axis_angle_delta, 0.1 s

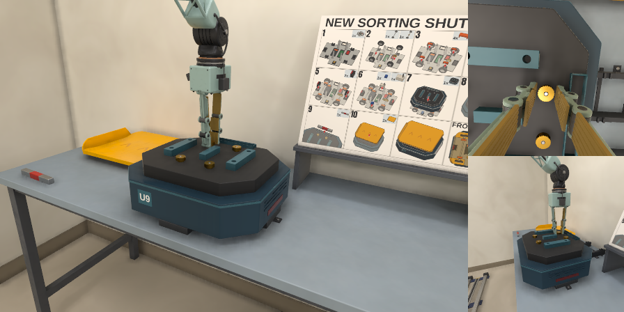R 948 47 187, 0 0 -100, 100 -9 0, 36. Base. Camera 52 -495 510, 84 42 -34, 46 -89 3

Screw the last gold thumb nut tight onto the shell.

position: 0.0 0.0 0.0; rotation: 0.00 0.00 1.00 20.6
base: 0.0 0.0 0.0
